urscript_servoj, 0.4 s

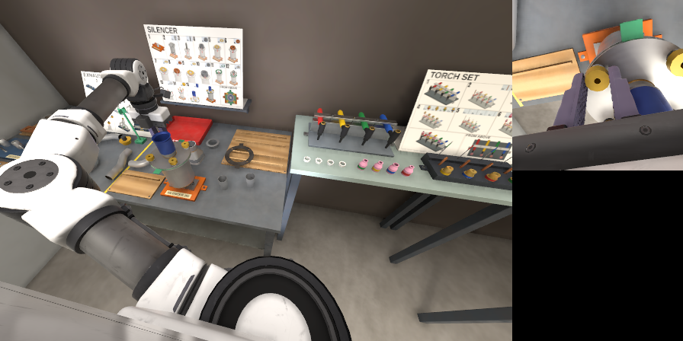R joints -81 106 92 68 75 95 -169, 673 446 210, -1 0 -100, 1 -100 0, 25. Torso joints 561. Base. Head 11 49. Camera 247 15 610, 65 13 -75, 20 -98 0
servoj([-1.4088, 1.8414, 1.5980, 1.1928, 1.3132, 1.6514, -2.9435])
rq_move(197)
set_torso([0.561])
set_base([0.000, 0.000, 0.0000])
set_head([0.1994, 0.8477])

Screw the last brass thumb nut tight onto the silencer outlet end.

servoj([-1.4092, 1.8375, 1.5918, 1.1934, 1.3197, 1.6550, -2.8393])
rq_move(255)
set_base([0.000, 0.000, -0.0002])
set_head([0.1980, 0.8477])
